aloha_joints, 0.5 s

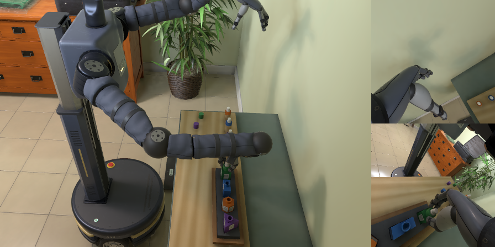R joints 70 43 -65 53 105 -108 -116, 544 -343 108, 0 1 -100, -61 79 1, 20, tips 15 29 124, 24 64 125, 6 64 125, -10 43 56, -22 41 51. L joints 98 15 -54 75 55 -106 46, 625 76 451, 0 0 -100, -100 0 0, 96, tips 15 12 123, 21 -106 124, 4 -106 125, -13 -107 122, -28 -104 102. Torso joints 692. Base. Camera 399 -1105 985, -1 75 -66, 100 3 2
[1.718, 0.260, -0.942, 1.301, 0.952, -1.853, 0.794, 1.00, 0.015, 0.012, 0.123, 0.021, -0.106, 0.124, 0.004, -0.106, 0.125, -0.013, -0.107, 0.122, -0.028, -0.104, 0.102, 1.214, 0.752, -1.137, 0.929, 1.838, -1.876, -2.023, 0.21, 0.015, 0.029, 0.124, 0.024, 0.064, 0.125, 0.006, 0.064, 0.125, -0.010, 0.043, 0.056, -0.022, 0.041, 0.051, 0.692, 0.000, 0.000, 0.000]

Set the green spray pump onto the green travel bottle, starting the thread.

[1.718, 0.260, -0.943, 1.299, 0.952, -1.852, 0.793, 1.00, 0.015, 0.012, 0.123, 0.021, -0.106, 0.124, 0.004, -0.106, 0.125, -0.013, -0.107, 0.122, -0.028, -0.104, 0.102, 1.081, 0.923, -1.024, 1.170, 1.903, -1.561, -1.536, 0.05, 0.015, 0.040, 0.121, 0.023, 0.059, 0.124, 0.006, 0.059, 0.123, -0.010, 0.043, 0.056, -0.021, 0.041, 0.051, 0.692, 0.000, 0.000, 0.000]
